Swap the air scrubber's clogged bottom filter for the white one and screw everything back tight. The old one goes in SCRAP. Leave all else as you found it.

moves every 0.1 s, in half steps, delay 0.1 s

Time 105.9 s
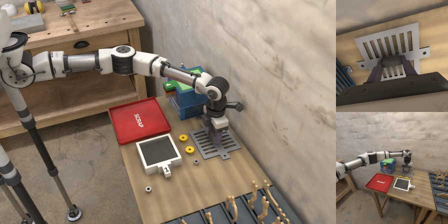C540 R533712457500600500532500405049e453647499

hold
hold
hold
R500502500500500500514
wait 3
R500498500
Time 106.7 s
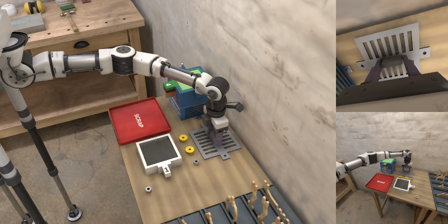C540 R533713457500600500532500405063e453647499

R500482500
R499462501
R494436506
R490412513
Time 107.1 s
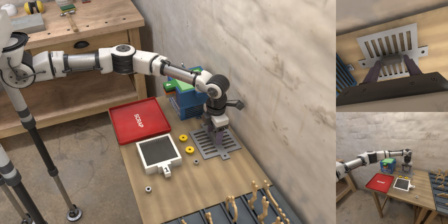C540 R533705458500600500532500405063e453644500

R478402524e489448544
R465406539500500500494e482448559
R455416551e473456573
R448424558e467466578
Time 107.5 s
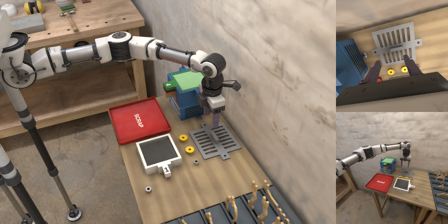C540 R527688464501600500532500405063e449634513

R443436565e457468582
R435458574
R432474579
R429486582
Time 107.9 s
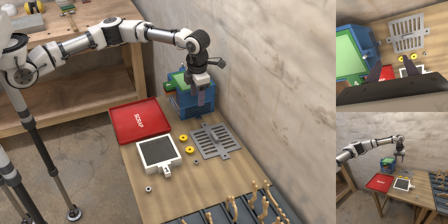C540 R515676478501600500532500405057e438629531

R426496582e433500583
R427500580e428500578
R430506575e429506568
R438514568e434512558
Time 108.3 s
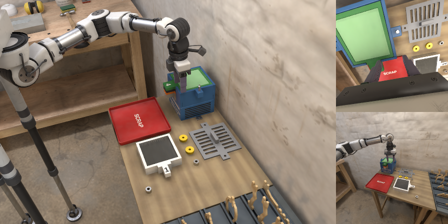C540 R500675495501600500532500405057e423630547

R461524546
R483536519
R497532503
R500518500
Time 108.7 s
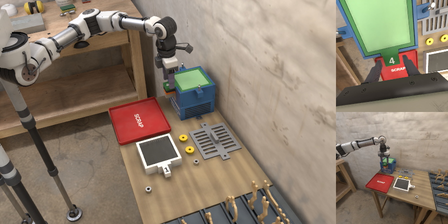C540 R492681503500600500532500405057e417634553

R500506500
hold
hold
hold
hold
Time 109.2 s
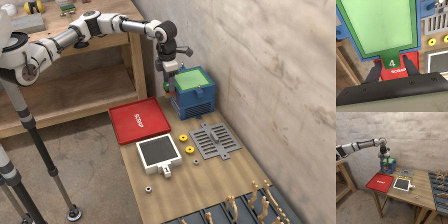C540 R492682503500600500532500405057e417634552

R500502500
R500502500500500500475
R500502500
hold
hold
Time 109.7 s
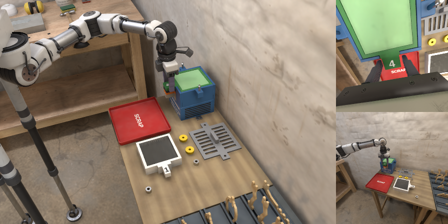C540 R492682503500600500532500405043e417634553

hold
hold
R500496500
R499478501
R500454497
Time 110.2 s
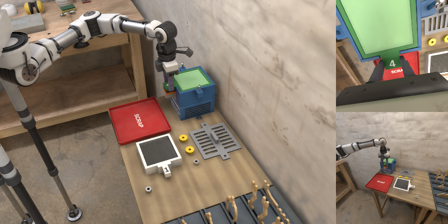C540 R492682503500600500532500405043e417633552

R502434482e512462489
R504428458e523456478
R507450427e539468466
R509478400e549482456
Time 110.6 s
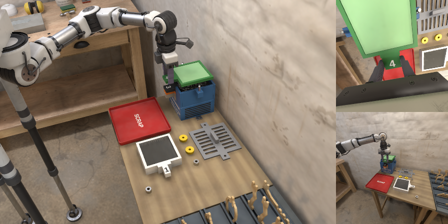C540 R493668497500600500532500405043e422626548

R511498390e558492448
R511506387e556498443
R511514387e555500439
R510520388e554504438
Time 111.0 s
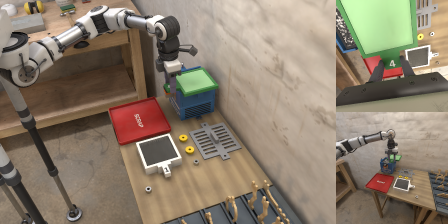C540 R495668474500600500532500405043e434625536

R510528391e551510435
R509536394e547514433
R509546400e544518430
R508552401e540524432
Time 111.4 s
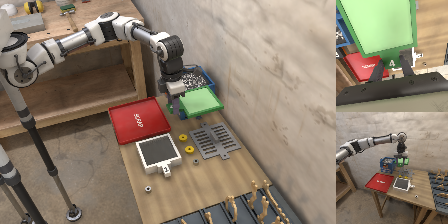C540 R497675451500600500532500405043e444628521

R509556403e537526429
R509558403e534528423
R509558403e530528421
R508556404e526526417
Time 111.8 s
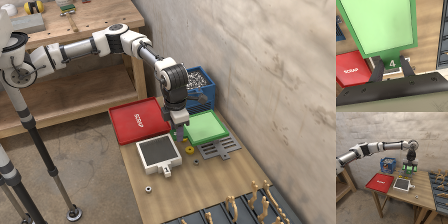C540 R499687430500600500532500405043e452633505

R508556404e522528416
R508558404e518528411
R508564410
R507570421
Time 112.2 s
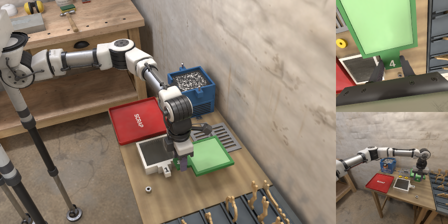C540 R500699409500600500532500405043e455640486

R504570449
R502562479
R502542496
R500524500
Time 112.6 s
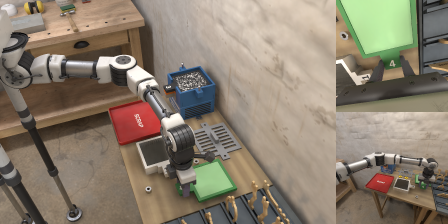C540 R501713400500600500532500405043e455647478

hold
hold
R500502500500500500514
hold
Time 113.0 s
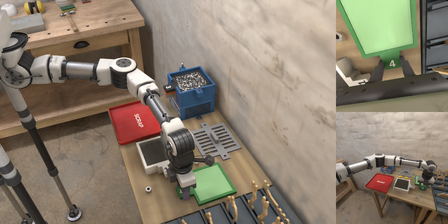C540 R501715400500600500532500405043e455648478

hold
hold
R501496501
R501480501e501482501
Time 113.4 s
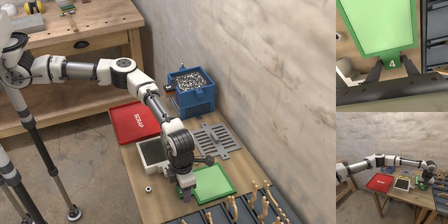C540 R501715400500600500532500405057e455648478

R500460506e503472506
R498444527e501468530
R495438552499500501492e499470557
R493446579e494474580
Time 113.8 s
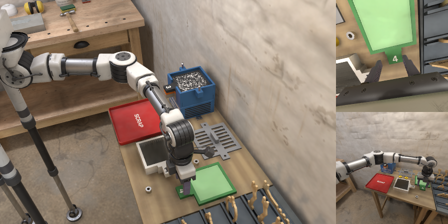C540 R501704406500600500532500405057e455641485

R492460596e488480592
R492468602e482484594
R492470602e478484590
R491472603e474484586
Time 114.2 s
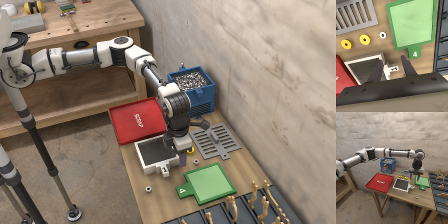C540 R499697427500600499532499405049e452637505

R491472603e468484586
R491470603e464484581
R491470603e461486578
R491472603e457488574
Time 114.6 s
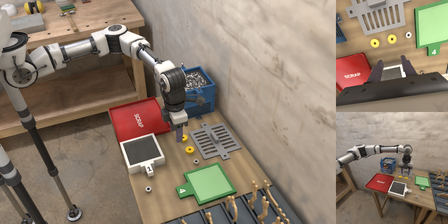C540 R497690449500600499532499405049e444634523

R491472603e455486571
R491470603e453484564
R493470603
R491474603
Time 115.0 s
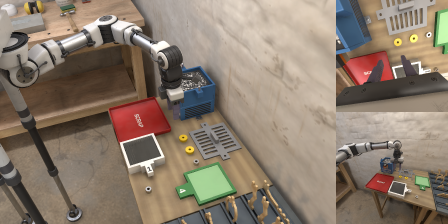C540 R495684471500600500532499405049e434632537

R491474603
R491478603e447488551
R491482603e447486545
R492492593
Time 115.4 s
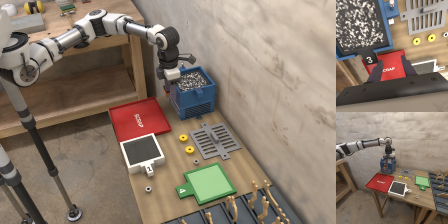C540 R493679493500600499532499405049e422630548

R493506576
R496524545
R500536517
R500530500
